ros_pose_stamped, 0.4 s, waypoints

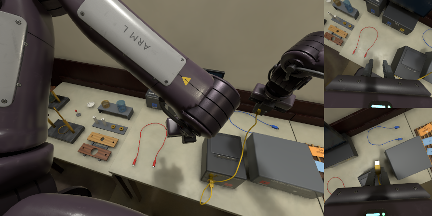R 622 -164 315, 31 -6 -95, -21 -98 0, 15. L 408 81 317, 35 20 -92, 50 -87 -1, 28. Base. Camera 130 30 734, 63 27 -73, 39 -92 0
right_pose: {position: {x: 0.6224, y: -0.1644, z: 0.3147}, orientation: {x: 0.982, y: -0.103, z: 0.157, w: 0.014}}
right_gripper: {position: 0.0147}
left_pose: {position: {x: 0.4084, y: 0.0813, z: 0.3167}, orientation: {x: -0.946, y: -0.251, z: -0.197, w: 0.055}}
left_gripper: {position: 0.0277}
base: {forward: 0.0000, left: 0.0000, turn_left: 0.000}

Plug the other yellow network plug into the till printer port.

right_pose: {position: {x: 0.6229, y: -0.1642, z: 0.3147}, orientation: {x: 0.982, y: -0.103, z: 0.157, w: 0.014}}
right_gripper: {position: 0.0002}
left_pose: {position: {x: 0.4089, y: 0.0814, z: 0.3167}, orientation: {x: -0.946, y: -0.251, z: -0.197, w: 0.055}}
base: {forward: 0.0322, left: -0.0120, turn_left: 0.212}
